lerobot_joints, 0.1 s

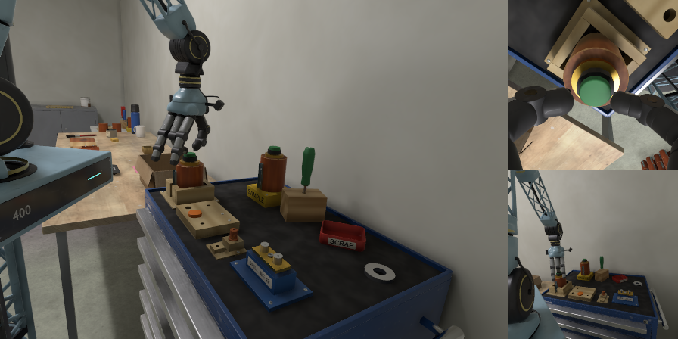R joints -65 9 -14 132 5 38 158, 339 357 147, 0 3 -100, -36 -93 -3, 34, tips 0 -31 158, 30 107 170, 0 27 161, -30 107 170. Torso joints 583. Camera 556 -480 339, -3 96 -27, 100 5 7
{"j1.pos": -64.7, "j2.pos": 8.9, "j3.pos": -14.2, "j4.pos": 131.6, "j5.pos": 5.0, "j6.pos": 38.3, "j7.pos": 158.2, "grip.pos": 22, "thumb_x.pos": 0.0, "thumb_y.pos": -30.6, "thumb_z.pos": 158.1, "index_x.pos": 30.3, "index_y.pos": 107.0, "index_z.pos": 169.7, "middle_x.pos": 0.0, "middle_y.pos": 26.7, "middle_z.pos": 160.8, "ring_x.pos": -30.3, "ring_y.pos": 107.3, "ring_z.pos": 170.4, "t1.pos": 583.4}

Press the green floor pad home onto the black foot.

{"j1.pos": -65.4, "j2.pos": 10.3, "j3.pos": -14.1, "j4.pos": 129.4, "j5.pos": 4.0, "j6.pos": 39.9, "j7.pos": 159.8, "grip.pos": 23, "thumb_x.pos": 0.0, "thumb_y.pos": -30.0, "thumb_z.pos": 158.2, "index_x.pos": 30.3, "index_y.pos": 121.9, "index_z.pos": 159.0, "middle_x.pos": 0.0, "middle_y.pos": 27.7, "middle_z.pos": 160.7, "ring_x.pos": -30.3, "ring_y.pos": 121.4, "ring_z.pos": 160.0, "t1.pos": 583.4}
